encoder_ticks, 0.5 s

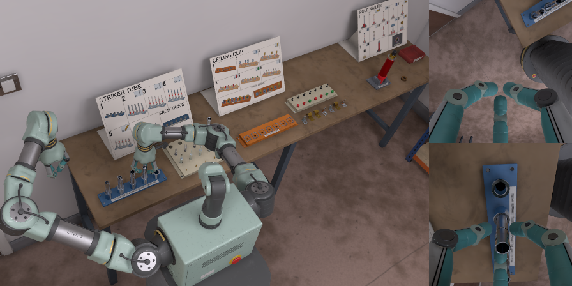R joints 74 14 -78 85 114 -119 -39, 521 -23 105, 0 1 -100, -85 53 0, 28, tips 0 -21 147, 19 11 146, -19 11 147. L joints 131 51 -111 93 -108 125 -94, 471 332 388, 0 0 -100, 0 -100 0, 9, tips 0 13 147, 11 -6 146, -11 -6 147. Torso joints 365. Base. Camera -476 455 1687, 48 -40 -78, -52 -85 11
2894,2204,1164,3020,3347,698,1609,28,0,-21,147,19,11,146,-19,11,147,3536,2625,782,3103,815,3465,977,9,0,13,147,11,-6,146,-11,-6,147,365,0,0,2048

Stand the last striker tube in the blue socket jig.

2967,2215,1155,3035,3434,672,1640,28,0,-21,147,19,11,146,-19,11,147,3536,2626,782,3103,815,3465,977,10,0,13,147,11,-7,147,-11,-7,147,365,0,0,2048
